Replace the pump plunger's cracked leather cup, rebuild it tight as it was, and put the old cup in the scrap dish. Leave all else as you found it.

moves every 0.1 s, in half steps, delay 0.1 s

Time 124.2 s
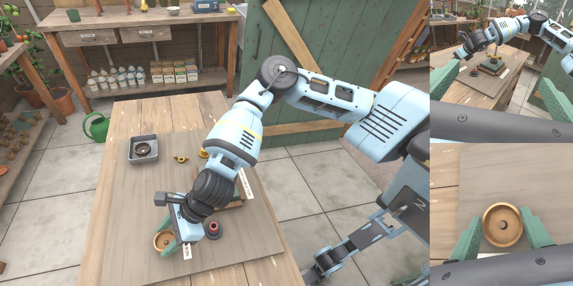C545 R465643301440577478466500594053e536570373 L574580244444508582582500557110e641643185

R503464504500502500496
R513440516500504500500
R523424528500506500500
R527414536500508500500
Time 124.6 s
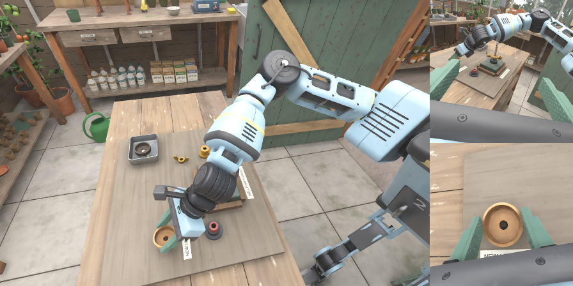C545 R466634303439577479468500595052e539564378 L574580244444508582582500557110e641643185

R527414538502508500500
R529416540502508500500e530468545
R532418543500508500500e531476549
R537422548500508500500e534482553
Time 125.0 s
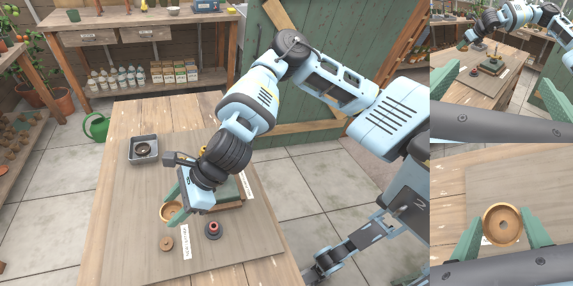C545 R473616312438577483474500596052e546557388 L574580244444508582582500557110e641643185

R540430556500510500500
R548446565500512500500
R554460574500512498500
R559478579502512498500
